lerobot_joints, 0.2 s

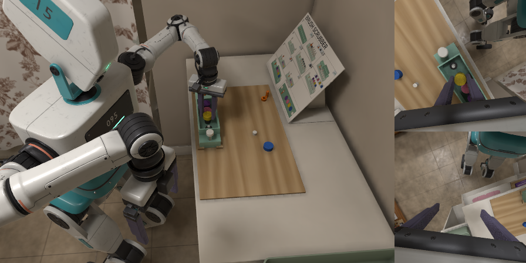R joints 142 37 -113 98 -49 96 -126, 400 -184 284, 0 0 -100, 0 100 0, 128. L joints 69 88 -58 136 -83 98 -36, 293 344 84, 0 0 -100, -99 -10 0, 36. Torso joints 274. Base. Camera 641 -458 926, -30 61 -73, 91 42 -2
{"right_j1.pos": 142.2, "right_j2.pos": 37.5, "right_j3.pos": -113.4, "right_j4.pos": 97.9, "right_j5.pos": -49.2, "right_j6.pos": 96.3, "right_j7.pos": -125.9, "right_grip.pos": 100, "left_j1.pos": 69.2, "left_j2.pos": 88.1, "left_j3.pos": -58.5, "left_j4.pos": 135.6, "left_j5.pos": -82.8, "left_j6.pos": 98.0, "left_j7.pos": -36.4, "left_grip.pos": 28, "t1.pos": 273.8, "forward.pos": 0.0, "left.pos": 0.0, "turn_left.pos": 0.0}

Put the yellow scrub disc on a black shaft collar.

{"right_j1.pos": 142.2, "right_j2.pos": 37.5, "right_j3.pos": -113.4, "right_j4.pos": 97.9, "right_j5.pos": -49.2, "right_j6.pos": 96.3, "right_j7.pos": -125.9, "right_grip.pos": 100, "left_j1.pos": 69.1, "left_j2.pos": 88.2, "left_j3.pos": -58.5, "left_j4.pos": 135.6, "left_j5.pos": -82.8, "left_j6.pos": 97.9, "left_j7.pos": -36.7, "left_grip.pos": 0, "t1.pos": 273.8, "forward.pos": -0.1, "left.pos": 0.0, "turn_left.pos": 0.0}
